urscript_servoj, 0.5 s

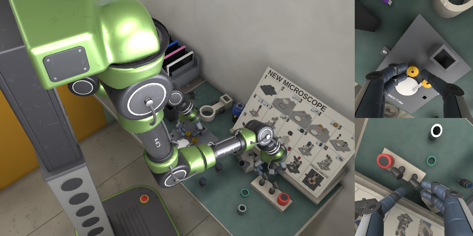R joints -2 4 81 -30 -56 -130, 538 -250 845, 0 0 -100, -79 61 0, 30, tips 0 -24 146, 12 23 147, -12 23 146. L joints -19 -13 86 22 -38 146, 386 91 771, -2 1 -100, 77 -64 -2, 25, tips 0 22 145, 12 -21 146, -12 -21 147. Torso joints 764. Base. Camera -59 -692 1991, 28 56 -78, 89 -45 0
servoj([-0.0364, 0.0675, 1.4192, -0.5195, -0.9769, -2.2686]) # right
rq_move(194) # right
set_thumb([0.000, -0.024, 0.146]) # right
set_index([0.012, 0.023, 0.147]) # right
set_middle([-0.012, 0.023, 0.146]) # right
servoj([-0.3262, -0.2254, 1.4975, 0.3864, -0.6639, 2.5399]) # left
rq_move(204) # left
set_thumb([0.000, 0.022, 0.145]) # left
set_index([0.012, -0.021, 0.146]) # left
set_middle([-0.012, -0.021, 0.147]) # left
set_torso([0.764])
set_base([0.000, 0.000, 0.0000])

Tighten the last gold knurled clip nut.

rq_move(195) # right
set_index([0.012, 0.024, 0.147]) # right
servoj([-0.3662, -0.2367, 1.4996, 0.2084, -0.5838, 2.8340]) # left
rq_move(203) # left
set_thumb([0.000, 0.021, 0.145]) # left
set_base([0.000, 0.000, -0.0001])
